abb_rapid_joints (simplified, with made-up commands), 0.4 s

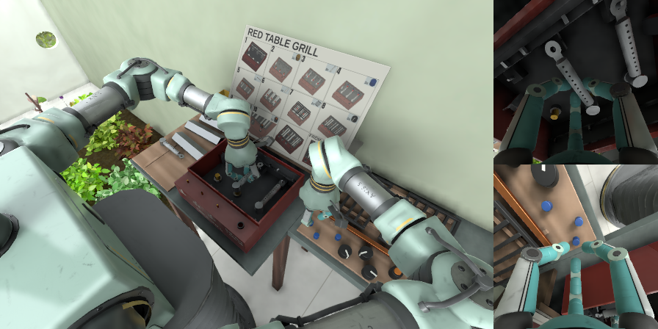R joints 83 37 -92 104 -130 102 93, 486 -172 56, 0 0 -100, -53 85 0, 23, tips 0 -20 146, 17 10 147, -17 9 146. L joints 86 25 -98 105 -125 94 -38, 467 66 57, 2 -5 -100, -1 -100 5, 18, tips 0 20 147, 13 -8 146, -13 -8 145. Torso joints 400. Base. Camera 147 -286 676, 44 47 -77, 67 -74 -7
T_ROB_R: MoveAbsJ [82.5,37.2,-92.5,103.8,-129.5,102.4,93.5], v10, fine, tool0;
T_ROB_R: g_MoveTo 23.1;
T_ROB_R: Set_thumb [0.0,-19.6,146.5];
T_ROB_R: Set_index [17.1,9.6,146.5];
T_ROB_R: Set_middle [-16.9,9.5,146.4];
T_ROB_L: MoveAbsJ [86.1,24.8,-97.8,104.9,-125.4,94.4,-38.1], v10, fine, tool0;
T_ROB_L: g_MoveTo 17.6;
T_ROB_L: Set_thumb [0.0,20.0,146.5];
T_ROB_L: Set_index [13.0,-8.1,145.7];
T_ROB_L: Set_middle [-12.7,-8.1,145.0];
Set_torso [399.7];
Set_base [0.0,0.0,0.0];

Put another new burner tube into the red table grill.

T_ROB_R: g_MoveTo 23.2;
T_ROB_R: Set_index [17.3,9.6,146.5];
T_ROB_R: Set_middle [-17.1,9.4,146.3];
T_ROB_L: MoveAbsJ [84.9,24.6,-98.3,104.3,-126.2,93.5,-37.7], v30, fine, tool0;
T_ROB_L: g_MoveTo 2.4;
T_ROB_L: Set_thumb [0.0,10.8,142.5];
T_ROB_L: Set_index [10.5,-1.7,143.5];
T_ROB_L: Set_middle [-9.8,-2.2,142.8];
Set_base [-0.1,-0.2,0.0];
